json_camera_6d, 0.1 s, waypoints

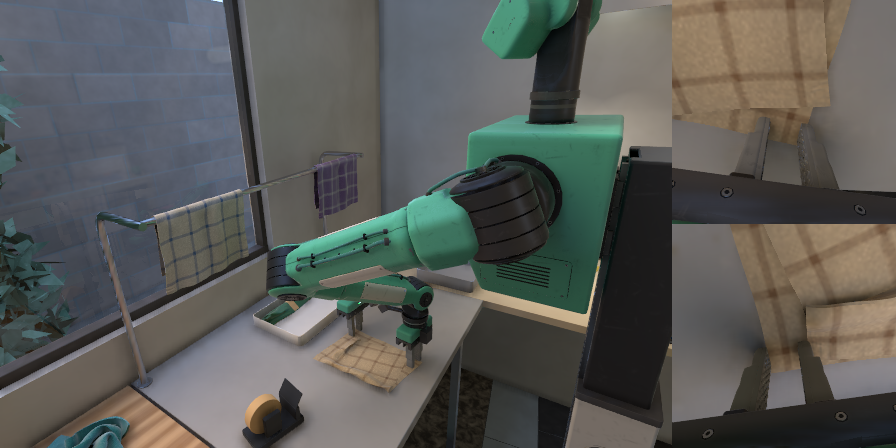R 61 331 1177, 6 94 34, -67 29 -69, 26. L 215 373 1032, 5 94 34, 67 -28 69, 26. Base. Camera 730, -5 -94 -34
{"right": {"position": [0.061, 0.331, 1.177], "rotation": [0.744, 0.187, -0.641, -0.665, 0.293, -0.686], "gripper": 0.026}, "left": {"position": [0.215, 0.373, 1.032], "rotation": [-0.740, -0.188, 0.646, 0.670, -0.284, 0.686], "gripper": 0.026}, "base": [0.000, 0.000, 0.000]}

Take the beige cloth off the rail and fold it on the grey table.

{"right": {"position": [0.062, 0.333, 1.178], "rotation": [0.737, 0.186, -0.650, -0.673, 0.288, -0.681], "gripper": 0.026}, "left": {"position": [0.216, 0.375, 1.032], "rotation": [-0.733, -0.190, 0.653, 0.678, -0.282, 0.679], "gripper": 0.026}, "base": [0.000, 0.000, 0.000]}
